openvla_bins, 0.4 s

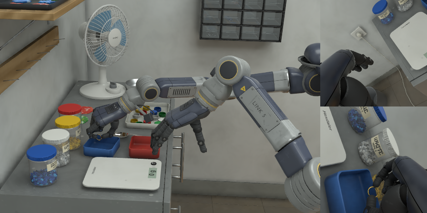R -206 106 1425, -38 76 53, -82 -2 -57, 8, tips 18 30 107, 18 62 108, 6 44 67, -10 42 60, -21 40 54. L 49 102 1072, -2 93 37, 100 4 -4, 96, tips 15 12 123, 21 -106 124, 4 -106 125, -13 -107 122, -28 -104 102. Camera 1481, 2 -93 -37

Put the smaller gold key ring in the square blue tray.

127 135 131 128 128 128 15 128 128 128 128 128 128 128 128 128 128 128 128 128 128 128 128 128 128 128 128 128 255 128 128 128 128 128 128 128 128 128 128 128 128 128 128 128
